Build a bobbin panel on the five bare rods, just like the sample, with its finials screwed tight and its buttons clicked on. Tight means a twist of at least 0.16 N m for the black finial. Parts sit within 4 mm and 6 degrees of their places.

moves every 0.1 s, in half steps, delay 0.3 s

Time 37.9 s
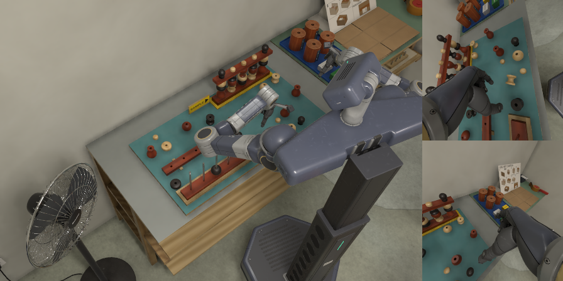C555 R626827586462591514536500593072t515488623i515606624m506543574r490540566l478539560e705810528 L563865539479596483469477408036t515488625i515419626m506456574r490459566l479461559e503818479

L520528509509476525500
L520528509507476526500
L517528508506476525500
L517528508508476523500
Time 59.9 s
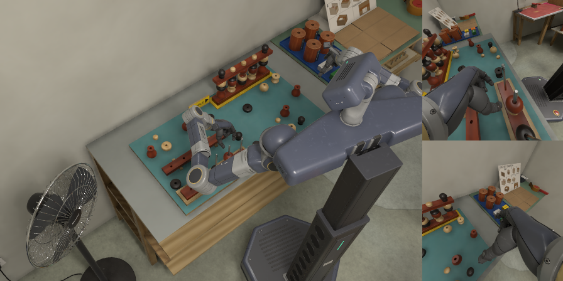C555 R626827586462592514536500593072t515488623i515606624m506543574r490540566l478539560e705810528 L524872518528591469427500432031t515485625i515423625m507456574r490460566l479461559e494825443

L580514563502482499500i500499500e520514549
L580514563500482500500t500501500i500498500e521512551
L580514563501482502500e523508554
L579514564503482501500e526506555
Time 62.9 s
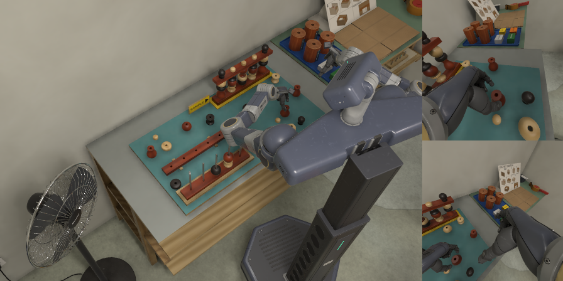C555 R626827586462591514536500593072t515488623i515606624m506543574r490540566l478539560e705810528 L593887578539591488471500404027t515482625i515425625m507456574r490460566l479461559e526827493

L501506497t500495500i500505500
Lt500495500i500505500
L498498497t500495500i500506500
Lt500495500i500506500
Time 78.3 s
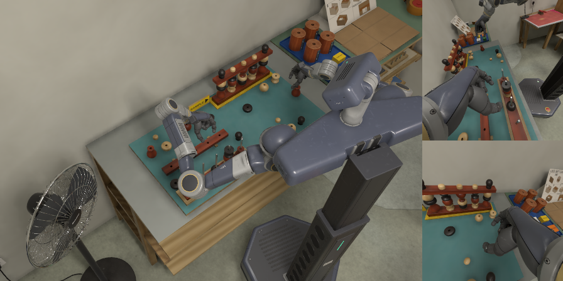C555 R591856586460592494487501599037t515511624i515582625m506543574r490540566l479539560e690819536 L494834498532591475437501423032t515486625i515421626m506456574r490460566l478461560e487807424

R423566502501466502500 L481484496500492500500
R421564503501468502500e430496531
R421564503501468502500e422492531 L503498498
R423564502501468502500e414496524
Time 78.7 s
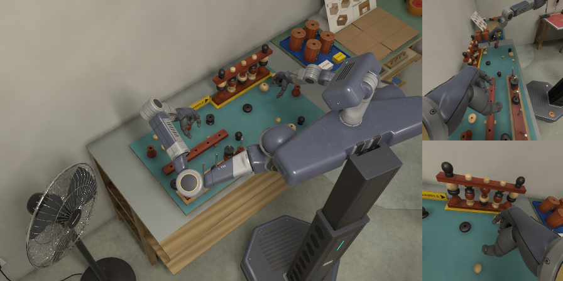C555 R574871586463591484462501592040t515509624i515585625m506543574r490540566l479539560e677821542 L484827496535591479448500415032t515486625i515421626m506456574r490460566l478461560e486803422

R426562502501470502500
R433556503501474502500
R451542501501480502500
R469528501501486502500
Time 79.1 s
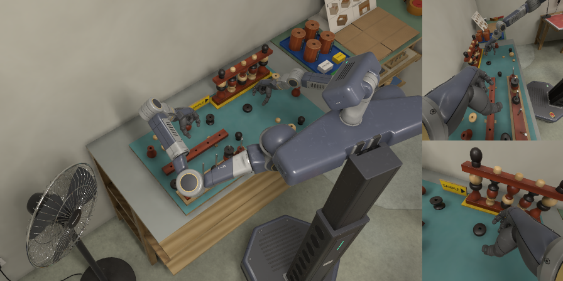C555 R554888586469591474438501579040t515509624i515585625m506543574r490540566l479539560e659820547 L484827496535591479448500415032t515486625i515421626m506456574r490460566l478461560e486803422

R484516501
R494510499501498502500
hold
R502498499500500500500
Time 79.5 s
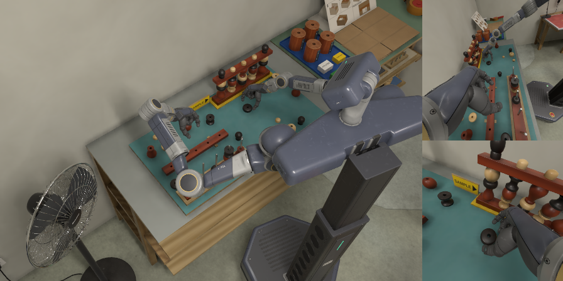C555 R548894586471591472431500573040t515509624i515585625m506543574r490540566l479539560e647823545 L484827496535591479448500415032t515486625i515421626m506456574r490460566l478461560e486803422

hold
hold
hold
hold
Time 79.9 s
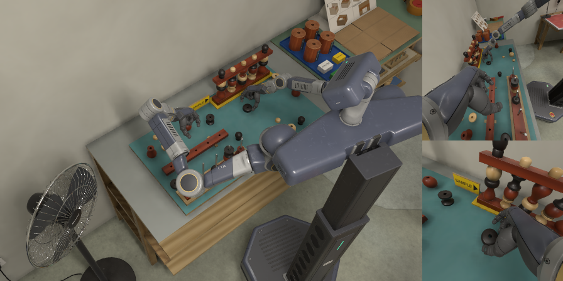C555 R548894586471591472431500573040t515509624i515585625m506543574r490540566l479539560e646824545 L484827496535591479448500415032t515486625i515421626m506456574r490460566l478461560e486803422

R505496497 L504498500
hold
R504496500 L504498500
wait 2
R502512496
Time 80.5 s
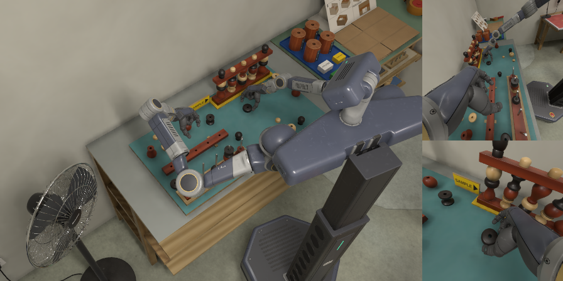C555 R548894586471591472431500573040t515509624i515585625m506543574r490540566l479539560e646824545 L484827496535591479448500415032t515486625i515421626m506456574r490460566l478461560e486803422

R502524499t500504500i500496500
R502526499t500505500i500495500
R502522496t500505500i500495500
R503514498t500504500i500495500
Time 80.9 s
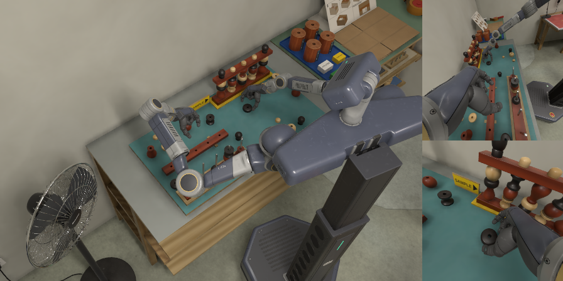C555 R548896586471591472431500573040t515509624i515585625m506543574r490540566l479539560e645825544 L484827496535591479448500415032t515486625i515421626m506456574r490460566l478461560e486803422

R502506499t500503500i500495500
Rt500503500i500495500
R503498498t500501500i500499500
Rt500505499i500495499m500500499r500500499l500500499
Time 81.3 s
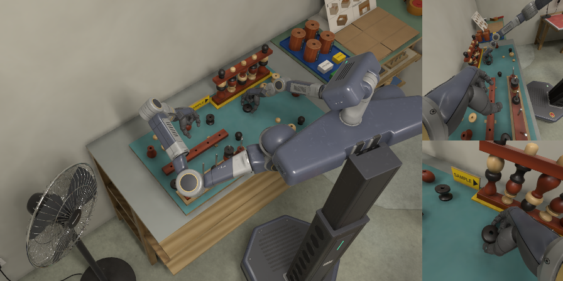C555 R548900587471591472431500573031t515515625i515578625m506543574r490540566l479539560e643827542 L484827496535591479448500415032t515486625i515421626m506456574r490460566l478461560e486803422

Rt501511498i501490498m500500497r500500497l500500497
Rt501513498i501488498
Rm500500497r500500497l501500497
R502494496t500513498i501487498m500500497r500500497l501500498
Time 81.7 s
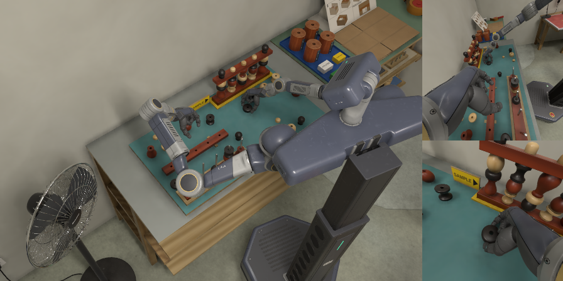C555 R548900587471591472431500573029t515516624i515576625m506544573r490540565l479539559e643827542 L484827496535591479448500415032t515486625i515421626m506456574r490460566l478461560e486803422

R500474488501496502500m500500497r500500497l501500498
R498454475501492502500m500500497r500500497l500500498e525480520
R495440451500486500500
R490432428499478498500t501513498m500500497r500501497l500500498
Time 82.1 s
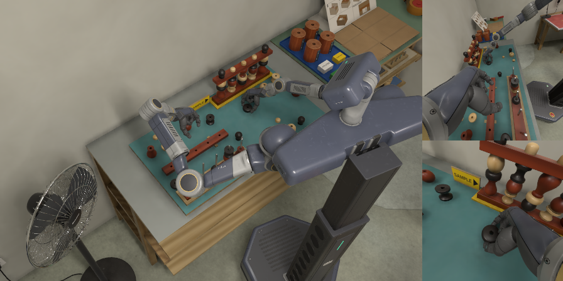C555 R548898586471591472430500572028t515516624i515576625m506544569r490540561l479539555e645826543 L484827496535591479448500415032t515486625i515421626m506456574r490460566l478461560e486803422

R488432415500474500500
R486436412500474500500m500500497l500501498
R486440412498474501500m500501498r499501498e506476513
R486440412498472501500
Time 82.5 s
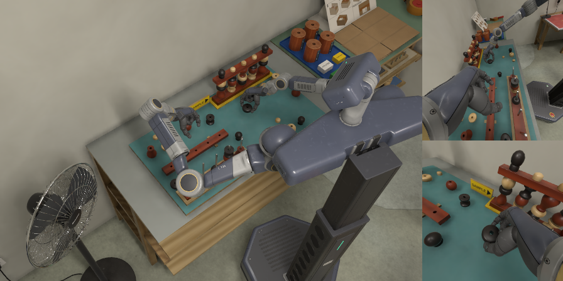C555 R545884571475591468421500561028t515516624i515576625m506544566r491541558l479540553e652821547 L484827496535591479448500415032t515486625i515421626m506456574r490460566l478461560e486803422

R486440412499472498500
R485440410499472498500m500501499r500502499l500501499
R485442410498474501500e479476511
R485442410498474501500
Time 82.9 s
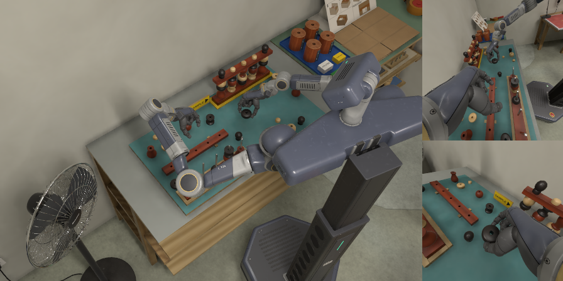C555 R542870549484592463409500541029t515516624i515576625m506545564r490541556l479541552e652815550 L484827496535591479448500415032t515486625i515421626m506456574r490460566l478461560e486803422

R485442410500472500500
R485442410500472500500
R486448412498474501500e458476505
R487456416498476501500
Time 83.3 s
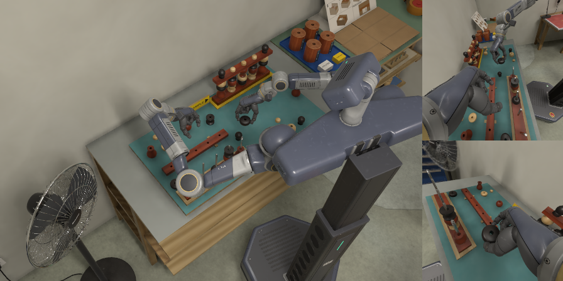C555 R539859532491592461403500524029t515516624i515576625m506545563r490543556l478541551e647810552 L484827496535591479448500415032t515486625i515421626m506456574r490460566l478461560e486803422

R491476434500480500500
R495494458500486500500
R499506479
R502510492
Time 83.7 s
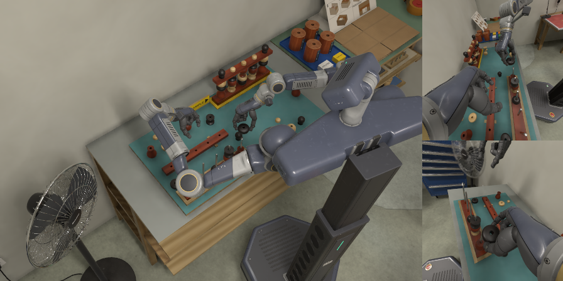C555 R536850514498592460400500505029t515516624i515576625m506545563r490543556l478541551e639806553 L484827496535591479448500415032t515486625i515421626m506456574r490460566l478461560e486803422

R503508498
hold
hold
hold
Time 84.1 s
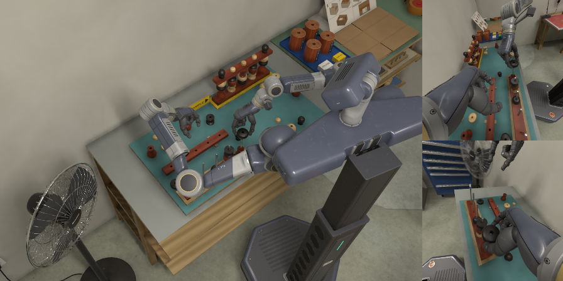C555 R535852511499591459400501503029t515516624i515576625m506545563r490543556l478541551e638807552 L484827497535591479448500415032t515486625i515421626m506456574r490460566l478461560e486803422

R502508499
R502518499
R503524498
R503526498
R503540501e500518493
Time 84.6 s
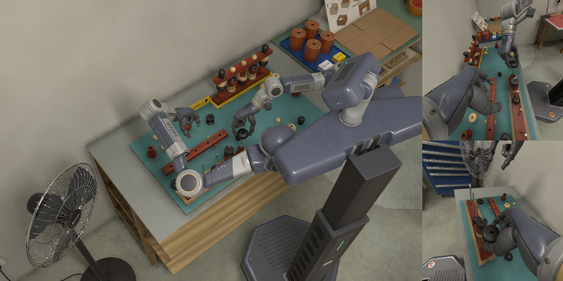C555 R535853511499591459400501503029t515516624i515576625m506545563r490543556l478541551e638809552 L484827496535591479448500415032t515486625i515421626m506456574r490460566l478461560e486803422

R504558500e500526488
R503572498e499534484
R503576498e500538481
R503560498e499530484
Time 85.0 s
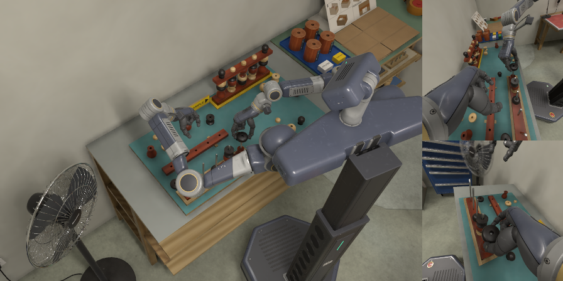C555 R535861511499591459400501503029t515516624i515576625m506545563r490543556l478541551e638813550 L484827496535591479448500415032t515486625i515421626m506456574r490460566l478461560e486803422

R502538499t501510499i501490499e497520488
R502520499t500503500i500496500e497510492
R503508498t500499500i500501500e498504497
Rt500498500i500502500e500502500
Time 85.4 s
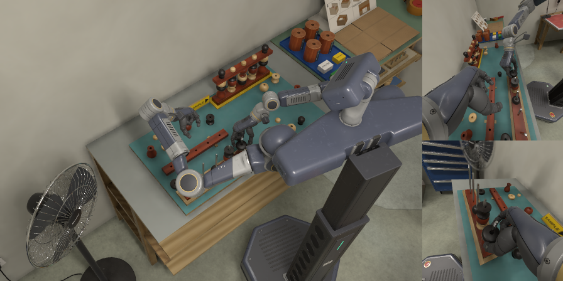C555 R535876511499591459400501503029t515517624i515576625m506545563r490543556l478541551e638820546 L484827496535591479448500415032t515486625i515421626m506456574r490460566l478461560e486803422

Rt500497500i500503500
Rt500496500i500504500
Ri500504500m500499505r500498504l500500503
Rm500498507r500499504l500499503
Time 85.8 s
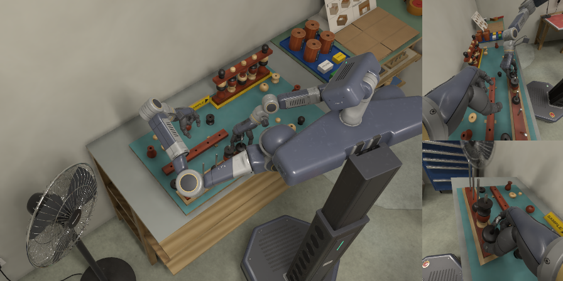C555 R535878511499591459400500503032t514515624i515578625m506545563r490543556l478541551e638820546 L484827496535591479448500415032t515486625i515421626m506456574r490460566l478461560e486803422

R503498501m500498507r500498507l501498506
R506488510498504501500m500500506l500499503
R511476524498510501500t500499500i500501500m500500504r500500503l500500503
R521476548500518500500t500498500i500502500m500500503r500500502l500500502
